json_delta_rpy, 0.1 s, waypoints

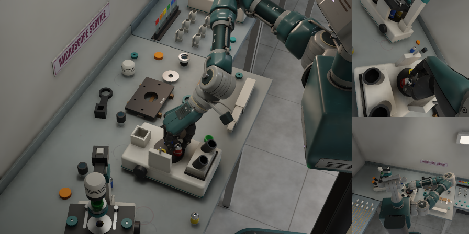R 411 -36 96, 0 1 -100, 89 46 1, 7, tips 16 31 124, 15 62 124, 7 45 69, -10 42 62, -22 40 56. Base. Camera 385 862 1186, 3 -68 -73, -99 -9 5

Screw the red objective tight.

{"arm": {"position": {"x": 0.2, "y": 0.8, "z": 0.8}, "rotation": {"roll": -0.4, "pitch": 0.3, "yaw": -0.5}, "grip": 0.14, "thumb": {"thumb_x": -7.5, "thumb_y": -3.1, "thumb_z": -0.6}, "index": {"index_x": 7.0, "index_y": 3.5, "index_z": -0.1}, "middle": {"middle_x": 0.0, "middle_y": 0.0, "middle_z": -0.8}, "ring": {"ring_x": 0.0, "ring_y": 0.0, "ring_z": -0.3}, "little": {"little_x": 0.3, "little_y": 0.0, "little_z": -0.4}}, "base": {"forward": -0.2, "left": -0.5, "turn_left": 0.0}}
